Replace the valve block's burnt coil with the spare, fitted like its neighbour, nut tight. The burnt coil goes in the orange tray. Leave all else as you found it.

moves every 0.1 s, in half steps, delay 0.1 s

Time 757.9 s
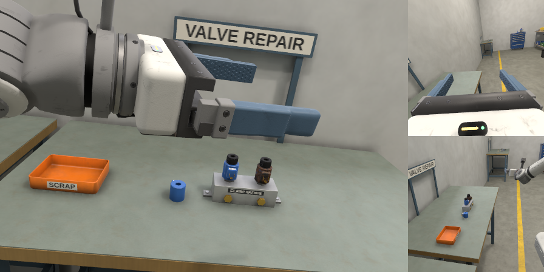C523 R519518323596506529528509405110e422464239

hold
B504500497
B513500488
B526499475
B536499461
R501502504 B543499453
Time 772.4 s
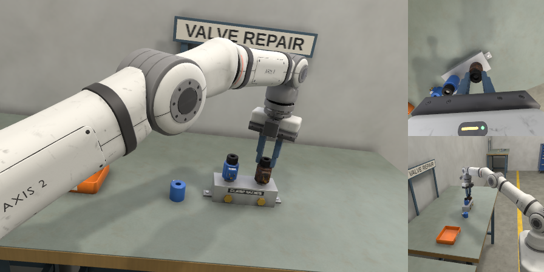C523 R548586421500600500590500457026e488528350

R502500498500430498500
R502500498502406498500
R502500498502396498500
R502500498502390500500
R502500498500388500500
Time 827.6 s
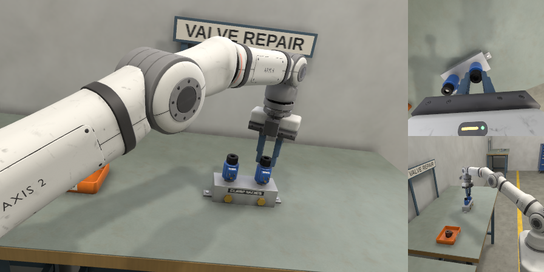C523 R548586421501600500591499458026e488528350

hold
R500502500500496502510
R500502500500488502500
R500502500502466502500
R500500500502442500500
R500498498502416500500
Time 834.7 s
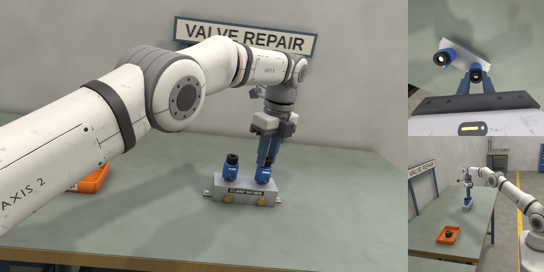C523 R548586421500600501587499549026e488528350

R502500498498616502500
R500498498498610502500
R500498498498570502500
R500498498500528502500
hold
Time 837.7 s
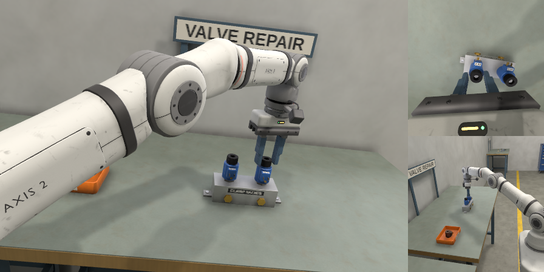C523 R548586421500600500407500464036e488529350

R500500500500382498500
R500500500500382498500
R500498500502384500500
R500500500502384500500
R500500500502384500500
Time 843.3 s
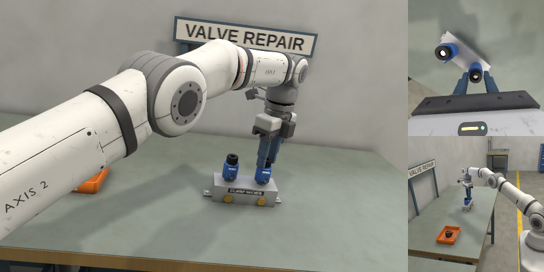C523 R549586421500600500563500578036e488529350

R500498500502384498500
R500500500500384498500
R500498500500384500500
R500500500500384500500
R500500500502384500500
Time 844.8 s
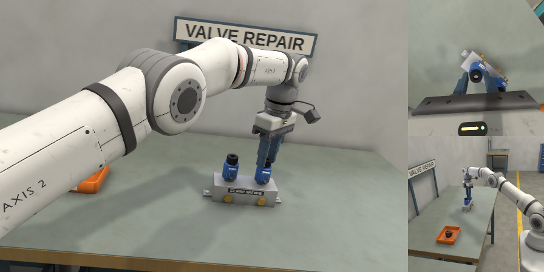C523 R549586421500600500437500422036e488528350

R500500500502384500500
R500500500502384500500
R500498498502384498500
R500498500500390498464
R500498500500428500500
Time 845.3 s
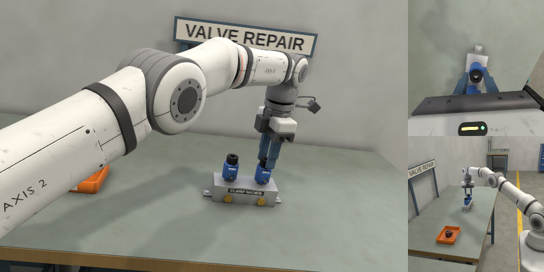C523 R548586421500600500535500406036e488528350

R500500500500468500500
hold
hold
hold
hold
R500502498500534500500
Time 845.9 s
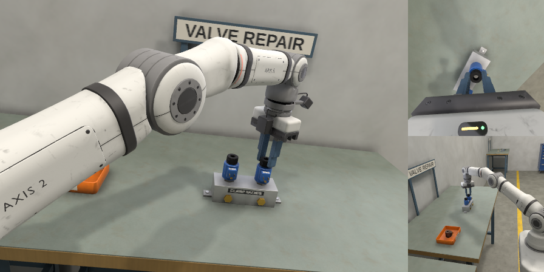C523 R548586421501600500557500418026e488528350

R500502498500570502500
R500502498500598502500
R500502500500610502500
R500502500498616500500
R500502500498618500500
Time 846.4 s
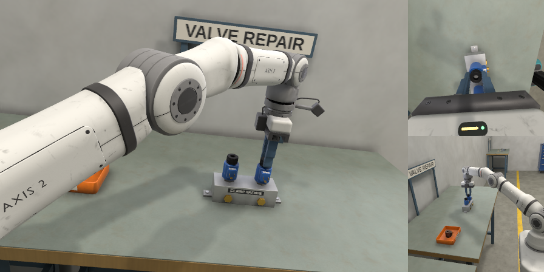C523 R548586421500600500488500401026e488528350

R500502500498618502500
R500502500498616502500
R500502500498616502500
R500502500498616502500
R500502500498616502500
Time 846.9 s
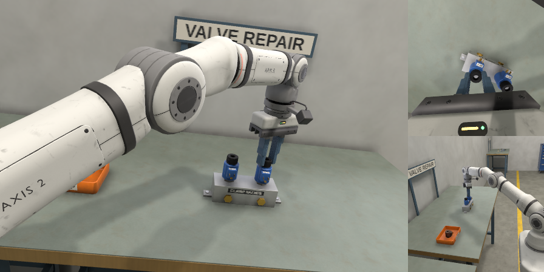C523 R548586421501600500408501461026e488528350

R500502500500618502500
R502502500500618502500
R502502500500616502500
R502502500500616502500
R502502500500616502500
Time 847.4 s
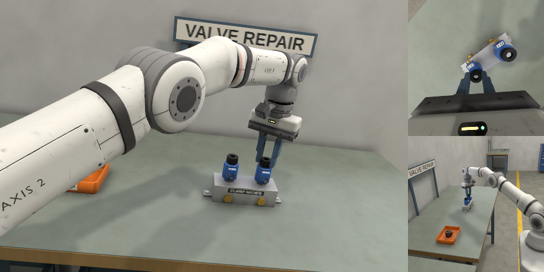C523 R548586421501600500420500560026e488528350

R502502500500618502500
R502502500498618502500
R502502500498616500500
R502502500498616500500
R502502500498616500500
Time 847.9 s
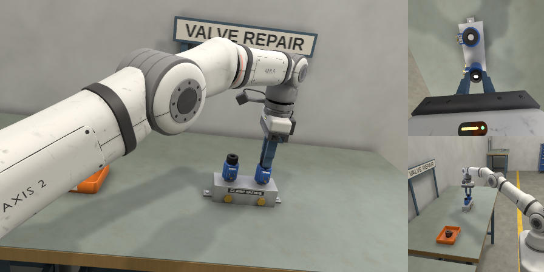C523 R548586421500600500512500599026e488528350

R502502498498618500500
R502502498498618502500
R502502498498616502500
R502502498498616502500
R502502498498616502500
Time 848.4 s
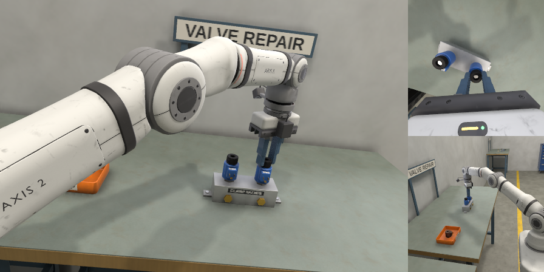C523 R548586421500600501592499539026e488528350

R502502498498618502500
R500502498498610502500
R500502498498570502500
R500502498500528502500
hold
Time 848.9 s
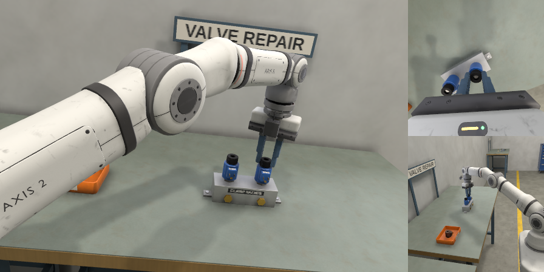C523 R548586421500600500591500458026e488528350

R500502498500500500500
hold
hold
R500500500500500500500
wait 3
R500500498500494500510
R500502498500486500500
R500502498500466500500
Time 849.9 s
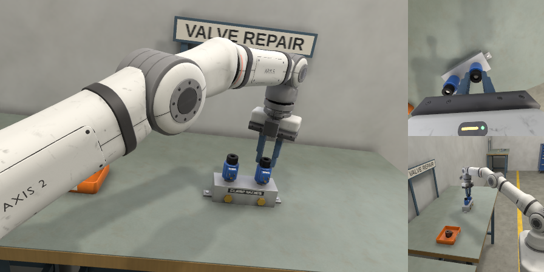C523 R548586421500600500591500458026e488528350

R500500500500444500500
R500500500500420500500
R500500500502402500500
R500498500502396500500
R500498500502394500500
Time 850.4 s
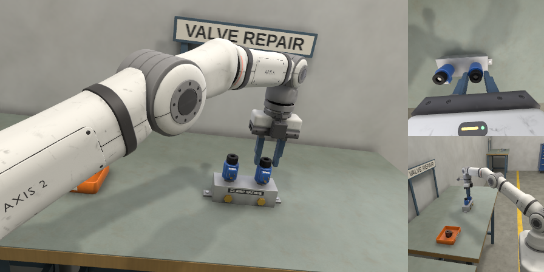C523 R548586421500600500599500513036e488529350

R500500500500394500500
R500500500500394500500
R500498500502394500500
R500498500502394500500
R500498498502394498500
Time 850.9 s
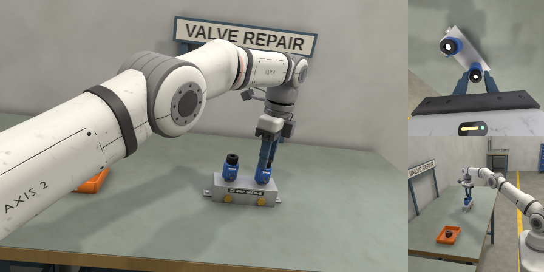C523 R548586421500600500547500588036e488529350

R500500498500394498500
R498498500500394500500
R500500500500396500500
R500500500502396500500
R500500498502394500500
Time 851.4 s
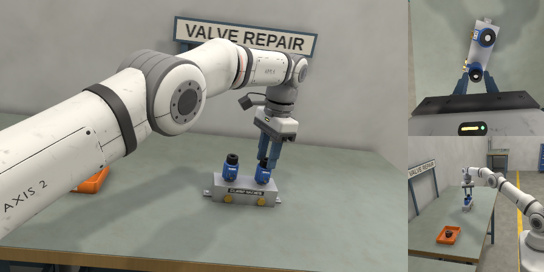C523 R548586421500600500456500590036e488529350

R500500500500394500500
R500500500500394500500
R500500500502394500500
R500498498502400500464
R500498500500434498500
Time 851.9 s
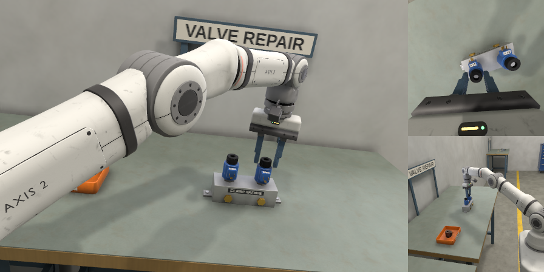C523 R548586421500600500401500516036e488529350

R500500500500472498500
hold
hold
hold
hold
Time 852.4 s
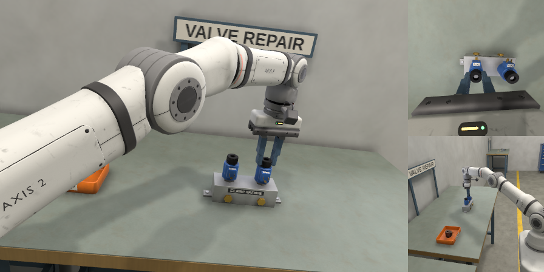C523 R548586421500600500401500486026e488528350

hold
R500500500500530500500
R500500500500564502500
R500502500500590502500
R500502500498600502500
R500502500498606502500
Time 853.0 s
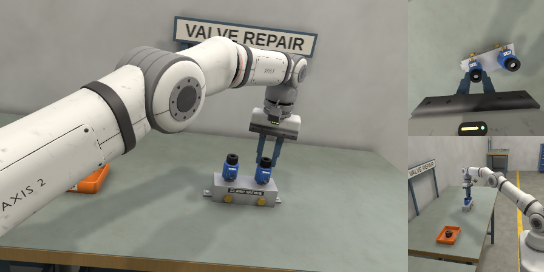C523 R548586421501600500405500533026e488528350

R500502500500608502500
R500502500500608500500
R500502500500606500500
R500502500498606502500
R500502500498604502500
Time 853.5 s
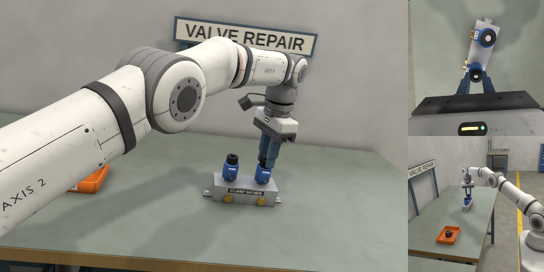C523 R548586421500600500472500596026e488528350

R500502500498592500500
R500502500500578500500
R500502500498566500500
R500502500498560500500
R500502500500556502500
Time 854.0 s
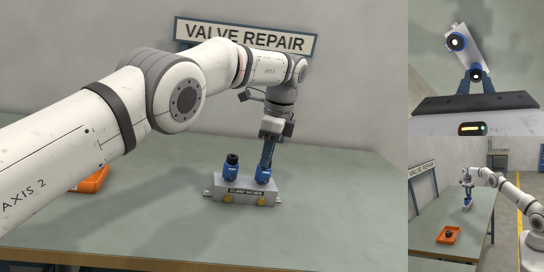C523 R548586421500600500544500590026e488528350

R500502500500556502500
R500502500498556502500
R500502500498554502500
R500502500500540500500
R500502500500528500500
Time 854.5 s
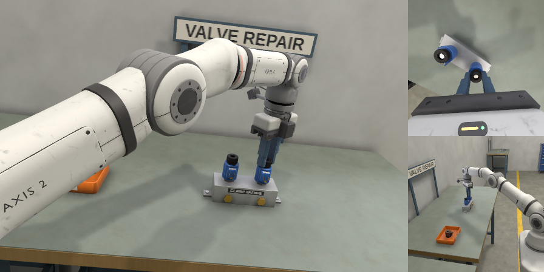C523 R548586421500600500579500561026e488529350

R500502500500522500500
R500502500500520500500
R500502500500518500500
R502502500498518500500
R502502500498518502500
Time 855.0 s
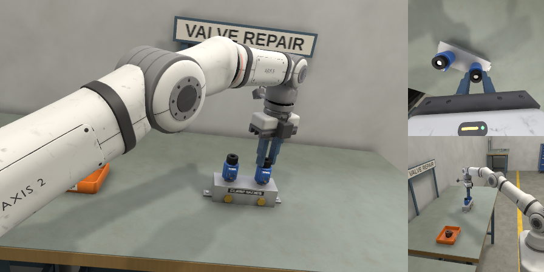C523 R548586421500600500588499548026e488528350

R500502500500518500500
R500502500500518500500
R500500500500518500500
R500500500500518500500
R500500500500518500500
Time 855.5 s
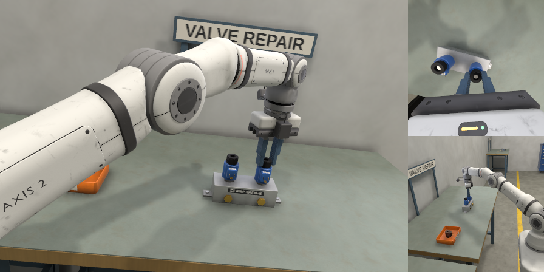C523 R548586421500600500594500534026e488528350

R500500500500522500500
R500500500500526502500
R502500500500520502500
hold
hold
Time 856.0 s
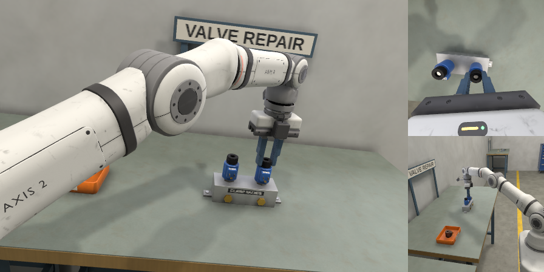C523 R548586421500600500598500519026e488529350

R500500500500504500512
hold
hold
hold
R500496498
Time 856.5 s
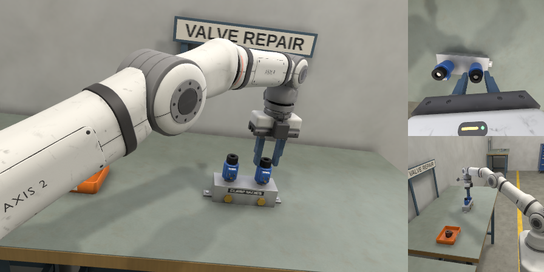C523 R548586421500600500598500518038e488529350

R500480498
R502462500502500498532
R500456500510500490500
R498460498519500483500
R495458493524500478500
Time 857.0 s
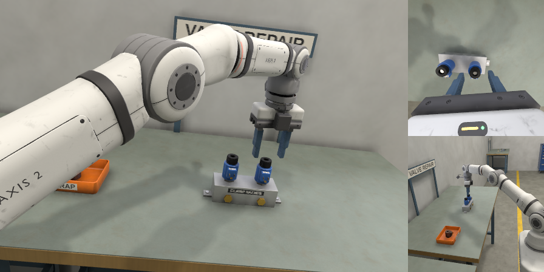C523 R549580421504600505598495517060e487524348

R492448488529500475500
R487432483534500471500
R480428478526500478500
R483444479
R492472490502500498500
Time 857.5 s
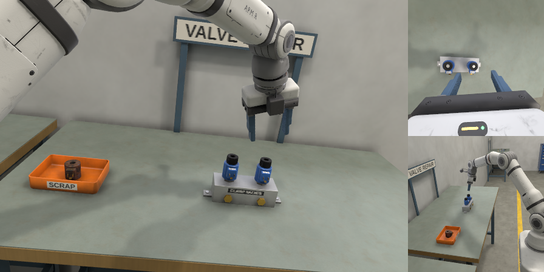C523 R545564417524593528595471514070e473493332

hold
hold
hold
hold
hold
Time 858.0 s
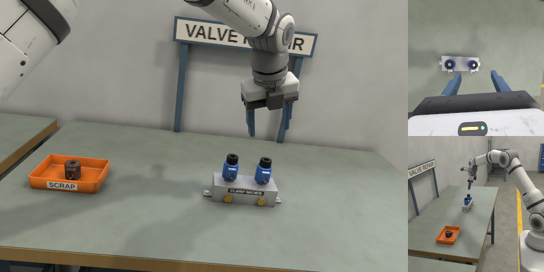C523 R545562416524593528595471514070e471490330

hold
hold
hold
hold
hold
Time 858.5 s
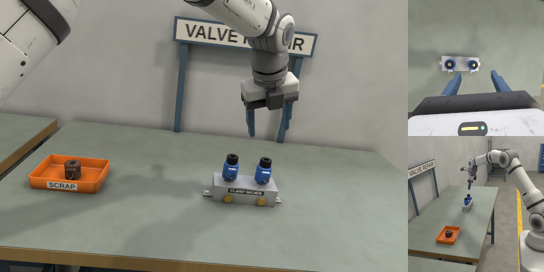C523 R545562416524593528595471514070e472490330

hold
hold
hold
hold
hold
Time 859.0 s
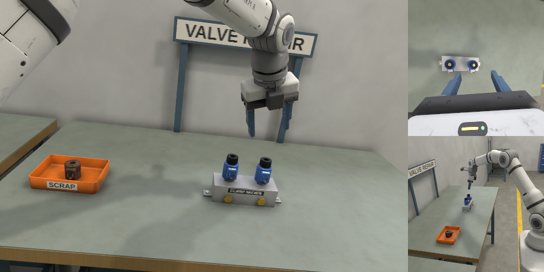C523 R545562416524593528595471514070e472490330

done
